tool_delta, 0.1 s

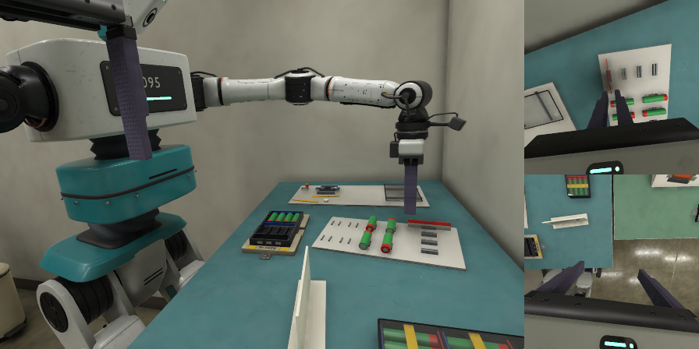R -166 31 247, 0 100 0, -46 0 -89, 128. L 326 271 661, -1 100 0, -46 -1 -89, 17. Base. Camera 329, -2 23 97, 99 10 0

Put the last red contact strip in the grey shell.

R500500500500500500500 L503499505501501500500 B500500500
